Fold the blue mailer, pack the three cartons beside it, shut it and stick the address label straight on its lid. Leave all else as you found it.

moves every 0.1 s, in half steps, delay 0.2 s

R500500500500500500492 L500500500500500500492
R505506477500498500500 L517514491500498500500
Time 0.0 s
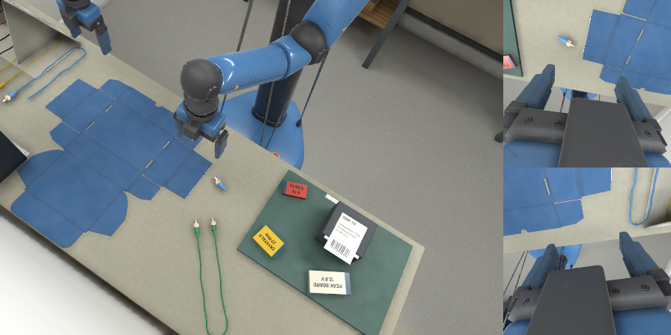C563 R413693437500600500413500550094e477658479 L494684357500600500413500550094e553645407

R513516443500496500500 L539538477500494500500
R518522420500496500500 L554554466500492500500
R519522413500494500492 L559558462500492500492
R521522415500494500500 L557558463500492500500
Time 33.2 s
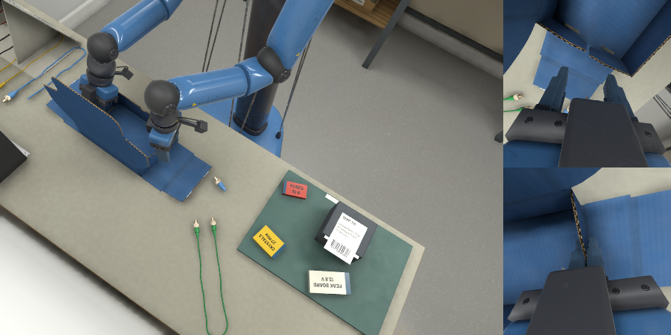C563 R414730398476590465418500557007e470673486 L473715365498600499509501600056e539670411

L541518455498410503492
L537516460498410503500
L537518464501416503492
L548534455502444501500
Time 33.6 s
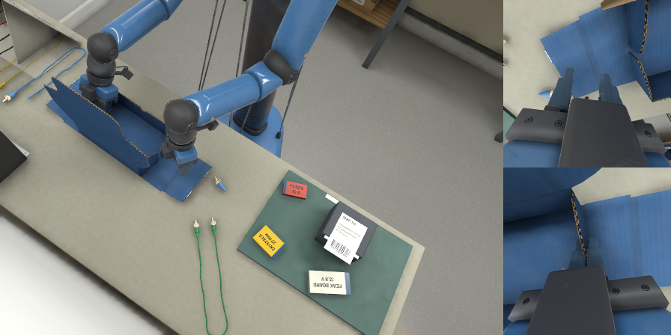C563 R414730398476590465418500557007e470673486 L483719355496600496443501582040e544671411

L559546449501474498492
L541532465501492498500
L512512489500500500492
L498502499
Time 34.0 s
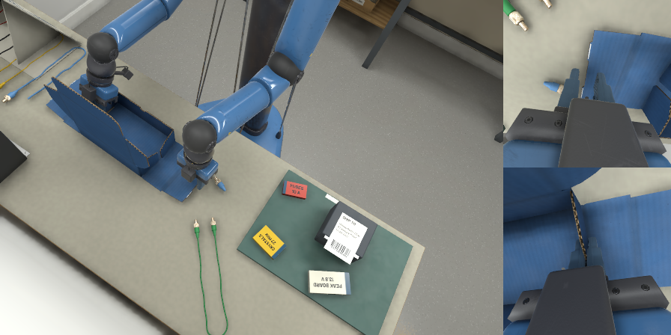C563 R414730398476590465418500557007e470673486 L494726346497600496417500556024e546671410

L497500501498500499493
hold
L498502499501500498497
hold
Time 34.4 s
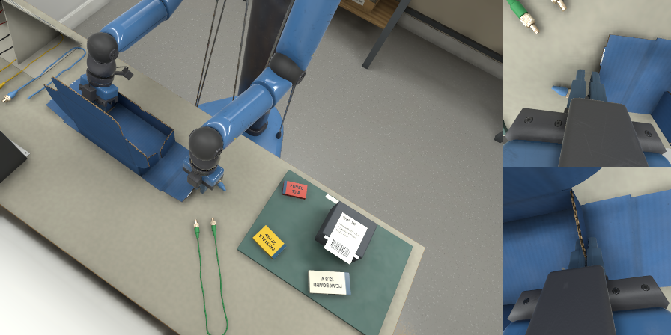C563 R414730398476590465418500557007e470673486 L495726346497600495417500556008e546671410

hold
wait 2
L498500499
L498498499
hold
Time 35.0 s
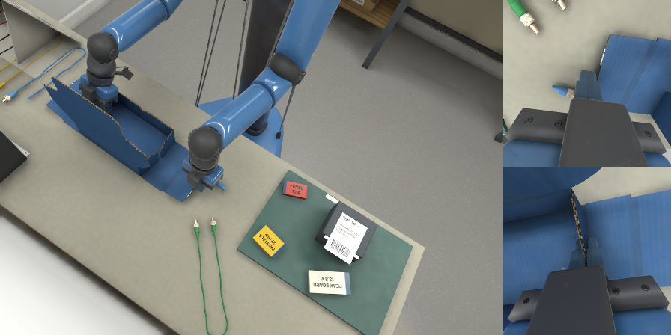C563 R414730398476590465418500557007e470673486 L495726346497600496417500556000e546671410

hold
hold
L497526501
L496544502
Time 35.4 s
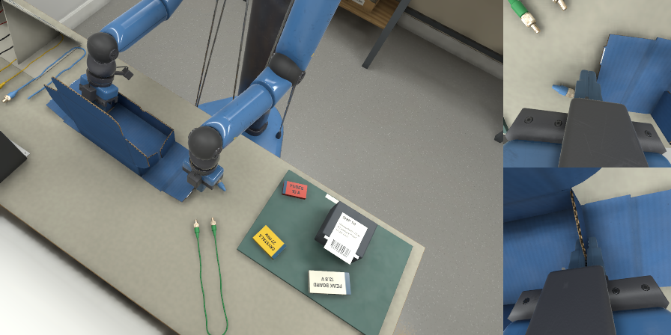C563 R414730398476590465418500557007e470673486 L495726346497600496417500556000e546671410

L489530505504500505500
L483506508507500512500
L482484509510500524500
L482466512511498537500
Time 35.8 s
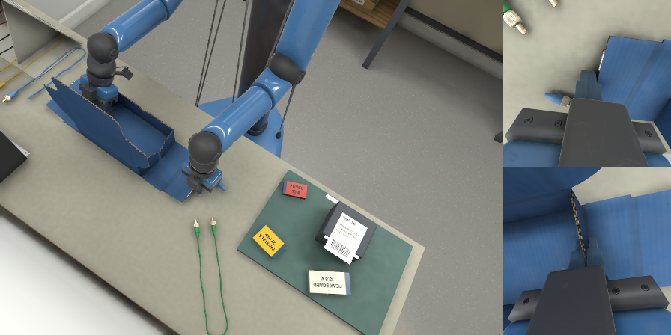C563 R414730398476590465418500557007e470673486 L493732347493600498417495556000e546671410

L477452516513496545500
L470442518513496548540
L466436521516498540540
L463438523518500530540
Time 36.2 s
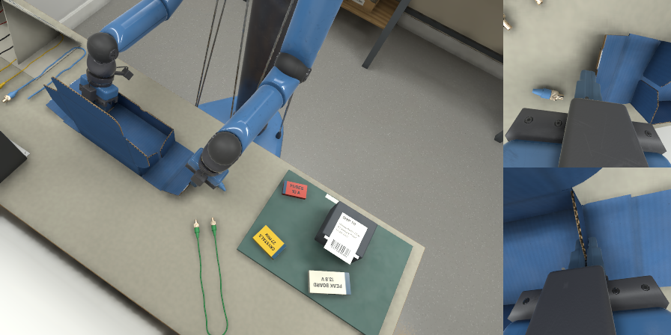C563 R414730398476590465418500557007e470673486 L489722350462592506423465553000e552672414

L455448527516500523540
L449462533512500518540
L438488540508500513528
L432510546508500510500
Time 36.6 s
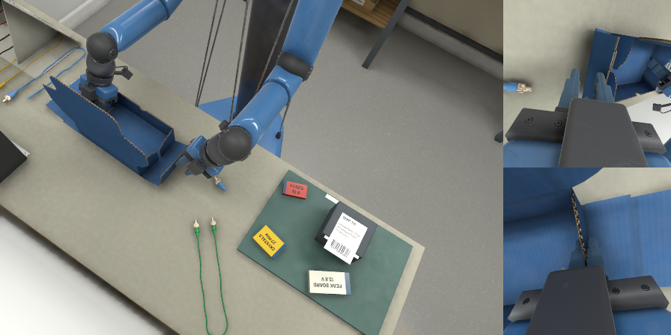C563 R414730398476590464417501556007e470673486 L480710356446583516431446547039e552672415

L436520544507500507500
L443522536505500506500
L456522528
L470520518
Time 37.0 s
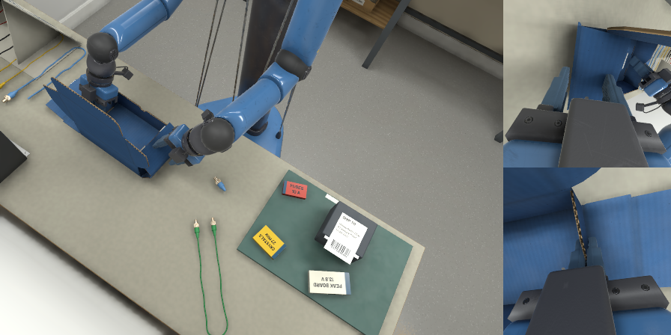C563 R414730398476590465418500557007e470673486 L466713366441578519434439544052e551673416

L484514509
hold
L498504499
hold
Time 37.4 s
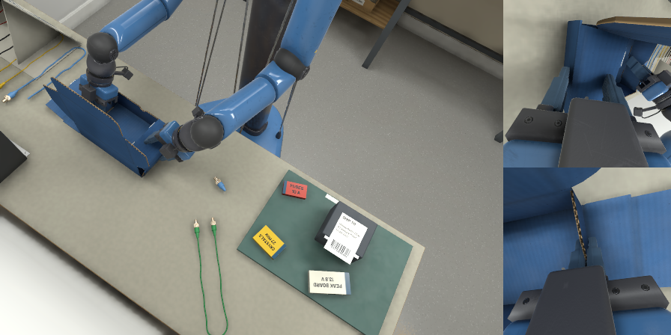C563 R414730398476590465418500557007e470673486 L462715368440578520435439544053e550672416

hold
L491510503
L477524509499500497500
L477528509490500483500
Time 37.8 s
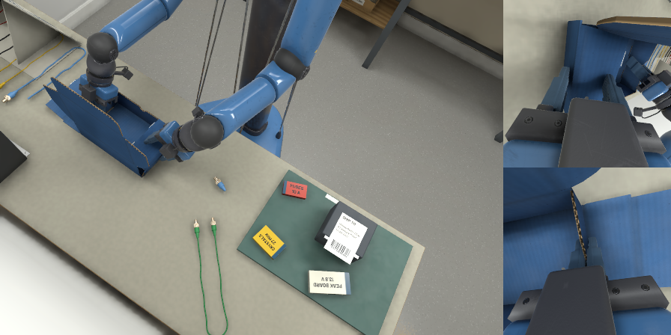C563 R414730398476590465418500557007e470673486 L461716369440578520435438544053e550672416

L485524504477500467500
L489518502472500459500
L493516500471500458500
L498518496464498468500
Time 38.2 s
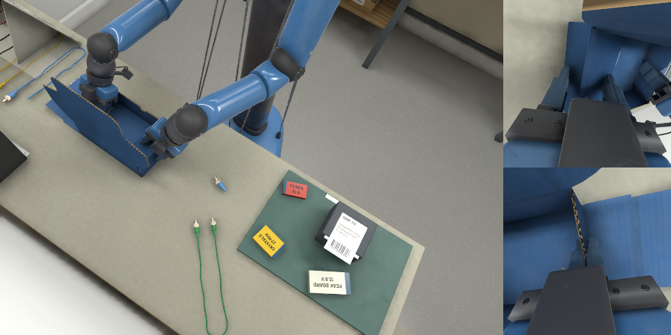C563 R414730398476590465418500557007e470673486 L458721370458590508424460551052e545672415

L501520491455494481500
L507522490448494491500
L510520490443496495497
L513514487443500495500
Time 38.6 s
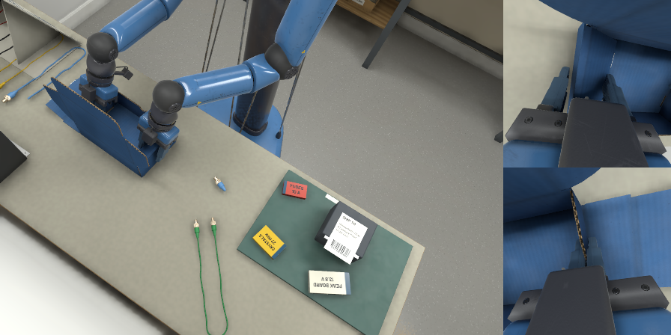C563 R414730398476590465418500557007e470673486 L458724369474593476418491556052e545672418

L517508482446504494500
L513504485460504494500
L506502492482502498497
hold
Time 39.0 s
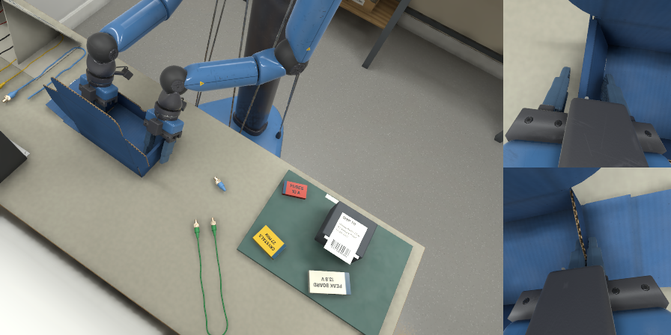C563 R414730398476590465418500557007e470673486 L461726367476578443419516556051e551673423

L505504493501498498497
hold
L506502495499498497497
hold
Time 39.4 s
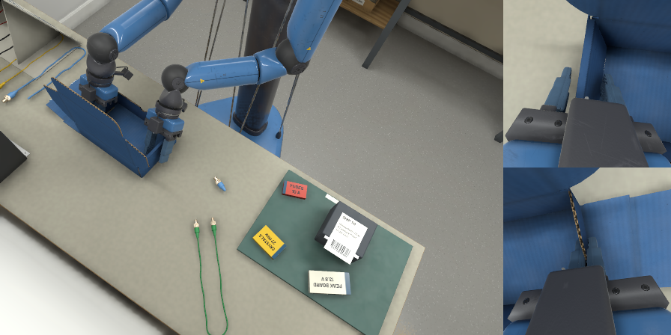C563 R413730398476590465418500557007e470673486 L461726367476578442419516556047e552673423

L505504493499500497497
hold
L506504495501498498497
hold
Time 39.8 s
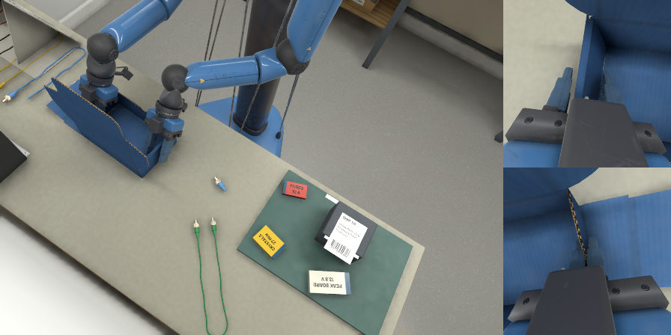C563 R414730398476590465418500557007e470673486 L461726367475577441419517556044e552673423

L506504495499498497497
hold
L506504495499500497497
L506508495
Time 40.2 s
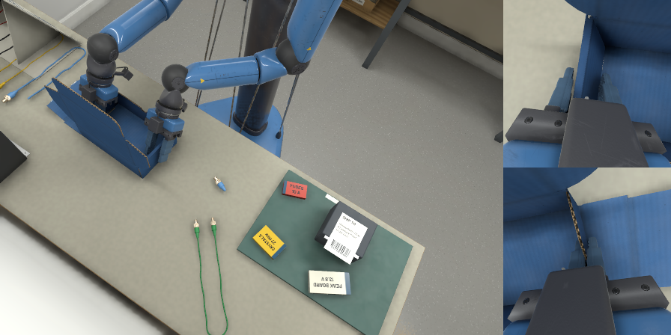C563 R414730398475590465418500557007e470673486 L461726367475577441419516556041e552673423

L507512493501498496497
L507512493
L507510493501498496497
hold
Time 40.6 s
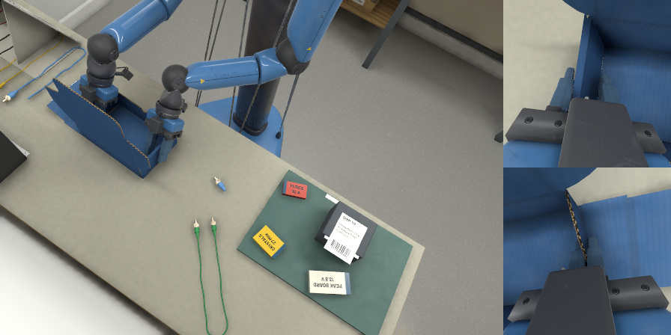C563 R414730398475590465418499557007e470673486 L461726367475577442419516556039e552673423

hold
L507502493501498496495
L508496491
L506496492499498494495
hold
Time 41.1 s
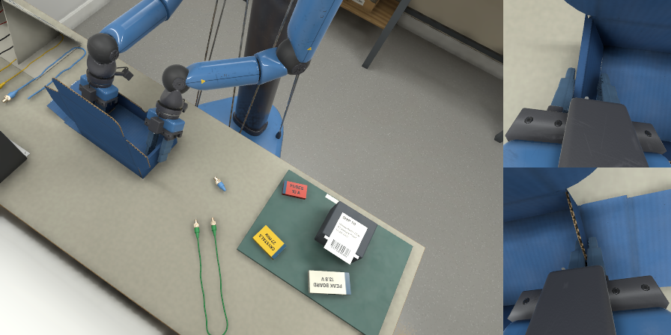C563 R414730398475590465418500557007e470673486 L461725367475578442419515556036e552673423

L505502493498500496495
hold
L505504493499498497495
hold
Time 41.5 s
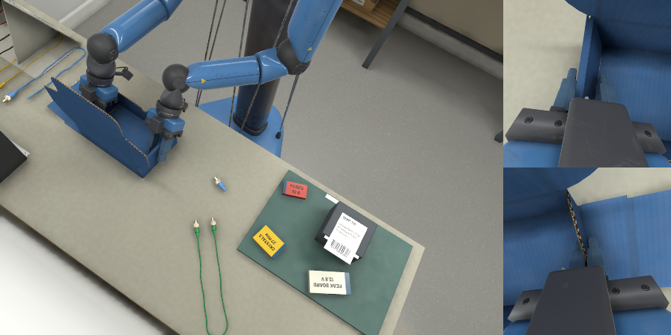C563 R414730398476590465418500557007e470673486 L461725367475577442419516556032e552673423

L503502495499498494495
L503502495
hold
L503504495499498497495
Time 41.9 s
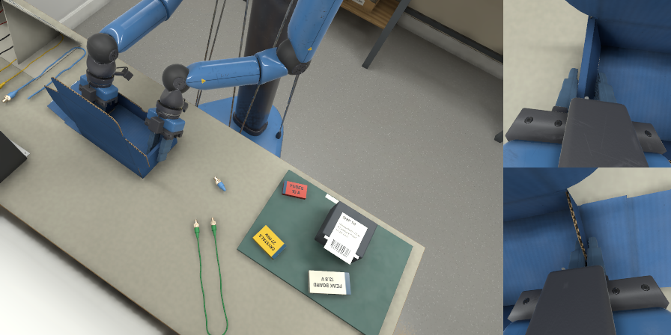C563 R414730397476590465418500557007e470673486 L461725366475578442419516556029e552673423

L503504495502498501500
L502504497504500505500
L501504496507500507495
L501502496509500511500
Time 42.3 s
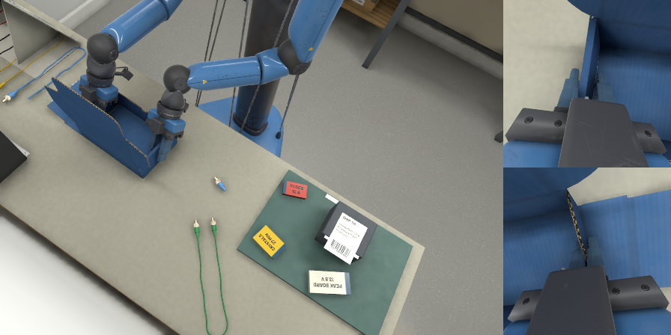C563 R414730397476590465418500557007e470673486 L462725366473578443419513557025e554673423

L501502496507500507495
hold
L501502496500500500495
hold
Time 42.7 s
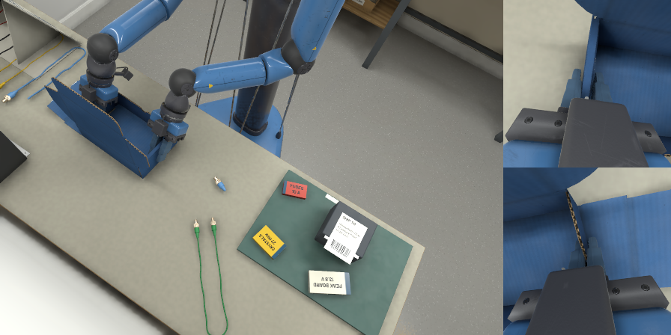C563 R414730397476590465418500557007e470673486 L462725366468579448418505557020e555673424

L502502497499498497495
hold
hold
L503504495496500492500
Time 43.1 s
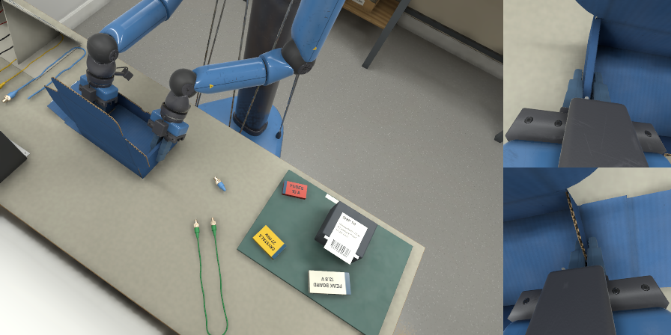C563 R414730397476590465418500557007e470673486 L462725366467579448418504557016e556673424

L505504493489500485500
L506510492488500482507
L503514495490500486500
L503514495495498489500
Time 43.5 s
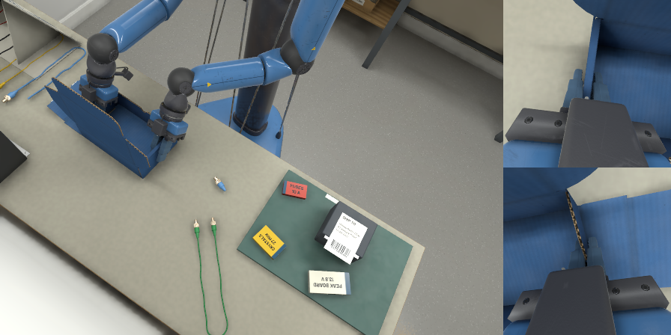C563 R414730397475590465418500557007e470673486 L462725366472578444419512557017e554673423

L501510496497498493507
hold
hold
hold
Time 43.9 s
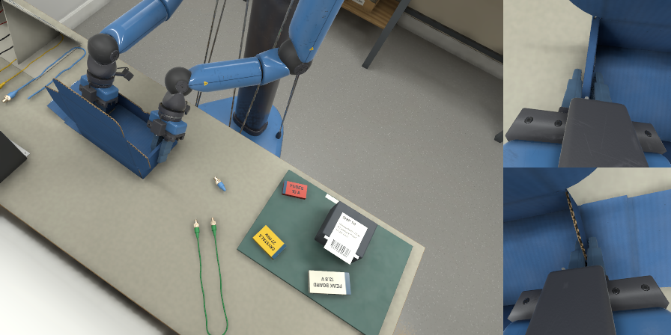C563 R414730397475590465418499557007e470673485 L463726366474577442419516557018e553673423

hold
L501520496
L501530496
L501536498499498494507
L501540498
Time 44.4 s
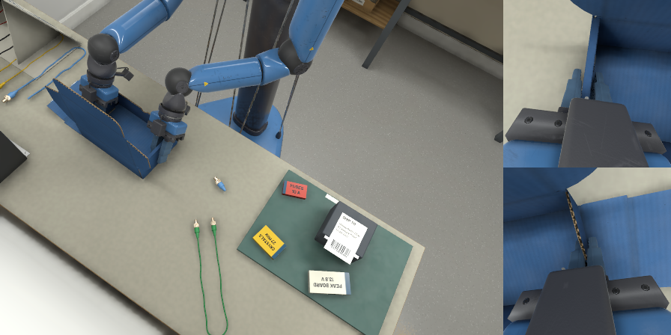C563 R414730397475590465418499557007e470673485 L462727365474577442419515557019e553673423

L502538497
L501534496496500495510
L501532496495498497506
hold
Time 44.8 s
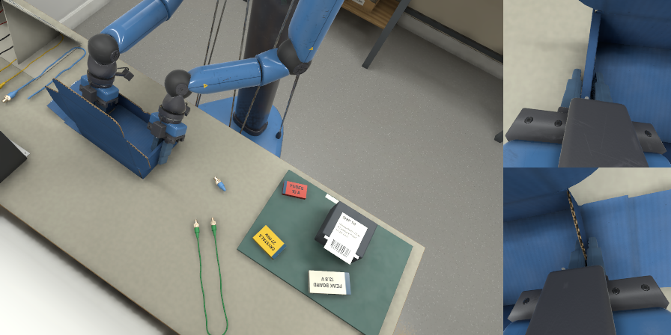C563 R414730397475590465418499557007e470673485 L463729366475579444420516558030e552673423

hold
hold
hold
L499528494493496503500
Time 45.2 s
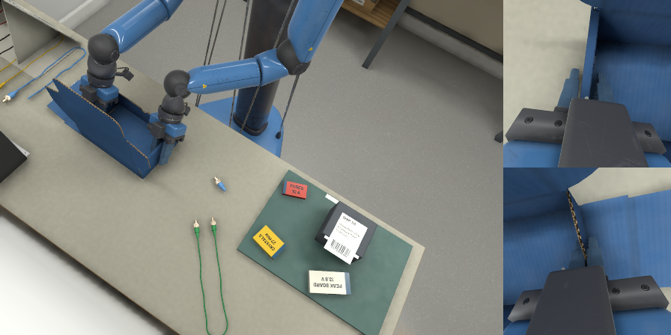C563 R414730397475590465418499557007e470673485 L463729366476580445420516558026e552673423

L496522495498496511500
L495516497503496517500
L493510495504496519500
L493506495504498519500
L495506497503498514500
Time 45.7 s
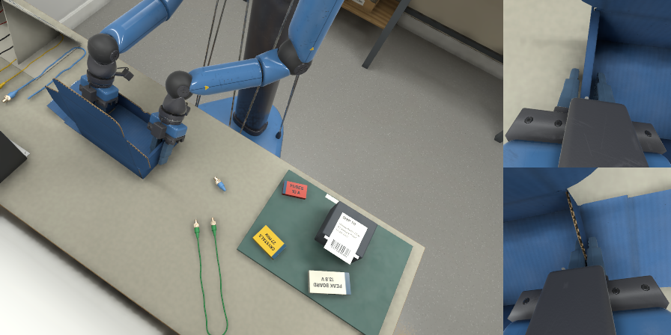C563 R414730398475591466418499557007e470673485 L462729367471581449419507558026e554673423

hold
hold
R499506502500500500509 L501510496496498502492
R499500502500500500517 L502512497
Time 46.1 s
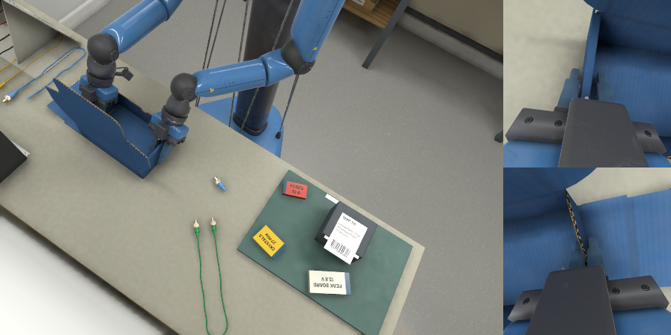C563 R414730398475591466418499557007e470673486 L461728367466580451418500557026e555673424

L502512497
R498500499 L502512497499500502492
hold
R501494498501500498510 L501512498499500502496
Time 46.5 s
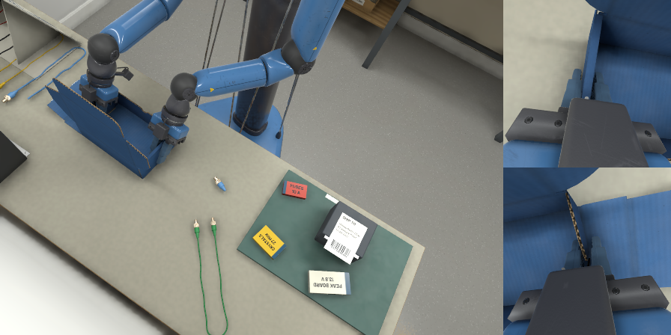C563 R413730398475591466418499557024e470673486 L461728366466579450418501557015e556673424

R505462503507500493500
R512430508515500489510
R513414509519500486500 L502506497
R509420511519500486492 L503502495
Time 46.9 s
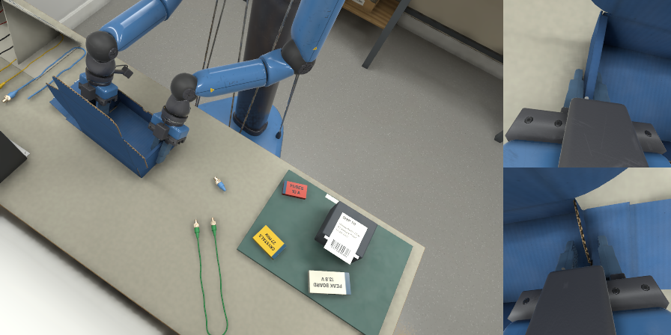C563 R414724398478592469418499557041e469673484 L461728366466580450418500557015e556673424

R486462520517498485500 L509502494
R462506530517498485500 L518502491
R452524538519498486492 L536502483499498502500
R452526538518498488492 L547502477
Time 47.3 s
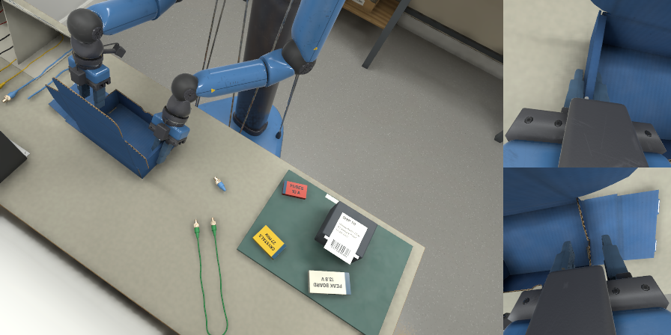C563 R413712402488598482417500556036e463671477 L463728366466579450418500557014e557673424

R455532534515498493492 L550502476497498501500
R457536531511500495492 L546504478
R459542528507500497492 L535504485
R464544524504500498492 L521506490
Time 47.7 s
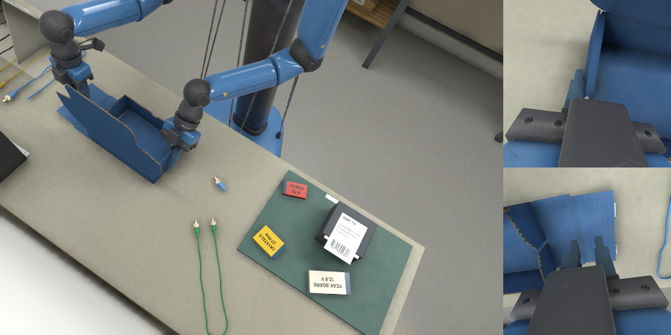C563 R403719410496600494417500555020e457669473 L472728361466579449417500555014e564673428

R479528512500500500493 L511510495
R493508503500500500495 L504512498
R502500501502500501497
R501498498502500501497 L504512498499500502500
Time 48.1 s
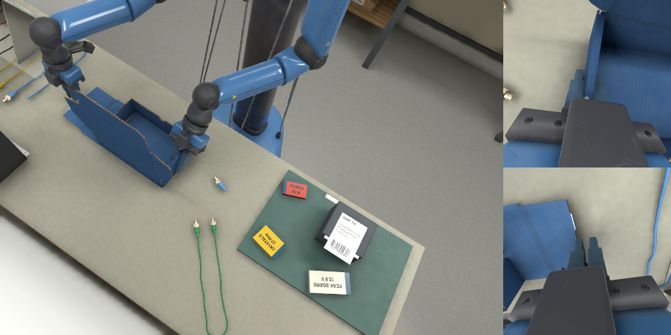C563 R396726414498600495417501555005e454669473 L476728360466579449417500555014e565673429

R501500498500500500500
hold
R500506500
R499526497
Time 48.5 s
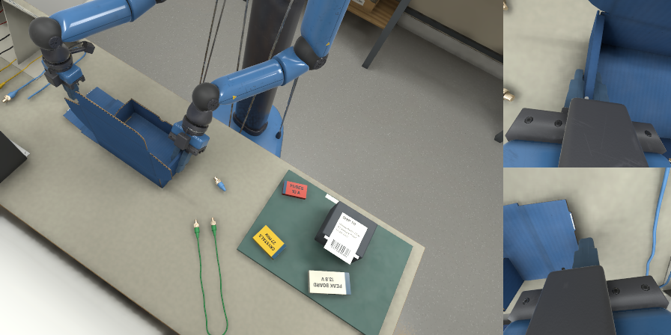C563 R397726414497600496417500555000e455669473 L476728360466579449417500555014e565673429

R498544496
R503528492496500495500
R512504489492500490500
R516482487481500485500
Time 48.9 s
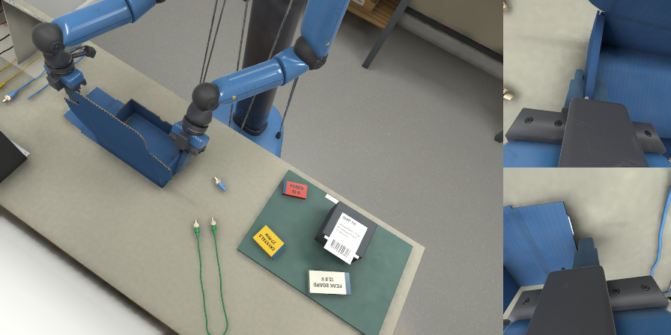C563 R397732414498600496417501555000e454669473 L476728360466579449417500555014e565673429

R518466488470502477500
R525452485463504470500
R528442480461504468540
R532436478469502471540
